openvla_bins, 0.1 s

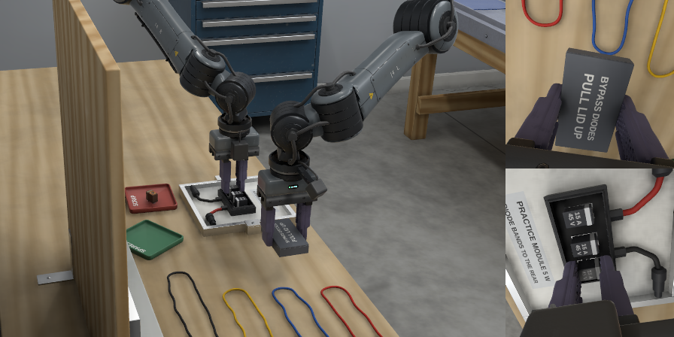R -42 35 1722, -4 90 43, -94 11 -31, 23. L 56 117 1439, -4 90 44, -95 11 -30, 53. Base. Camera 818, 4 -90 -43

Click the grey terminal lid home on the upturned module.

128 126 128 128 128 128 0 128 128 128 128 128 128 117 128 128 128
